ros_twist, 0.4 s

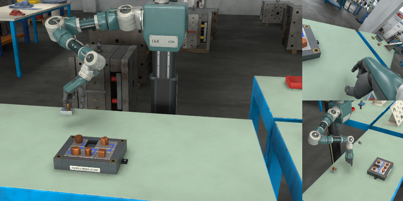R 395 -334 105, 2 -1 -100, 55 -84 2, 29, tips 15 16 124, 16 78 126, 7 43 74, -10 41 65, -22 39 59. Base. Camera 1720 230 698, -92 -15 -37, -17 99 1

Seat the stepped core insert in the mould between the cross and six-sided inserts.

twist: {linear: {x: -0.239, y: -0.162, z: -0.001}, angular: {x: 0.01, y: 0.02, z: -0.78}}
gripper: {position: 0.029}
thumb: {thumb_x: 0.000, thumb_y: 0.000, thumb_z: 0.000}
index: {index_x: 0.000, index_y: 0.000, index_z: 0.000}
middle: {middle_x: 0.000, middle_y: 0.000, middle_z: 0.000}
ring: {ring_x: 0.000, ring_y: 0.000, ring_z: 0.000}
little: {little_x: 0.000, little_y: 0.000, little_z: 0.000}
cmd_vel: {linear: {x: 0.000, y: 0.000}, angular: {z: 0.000}}
